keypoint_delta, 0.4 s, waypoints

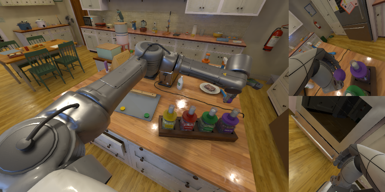R 218 1131 -328, 0 100 1, -23 0 -97, 30, tips 15 28 134, 25 74 135, 6 74 135, -11 74 131. L 446 396 447, -2 100 0, -80 -2 -61, 32, tips 14 -26 134, 26 -74 135, 7 -74 135, -11 -47 60. Base. Head 35 40. Camera 1603, 0 65 76, 100 0 0

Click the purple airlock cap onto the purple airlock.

R500500500499500496501500504t500500500i500500500 L569513480513501517497499487t502479494i499510497m500511496r500500500 B500500500
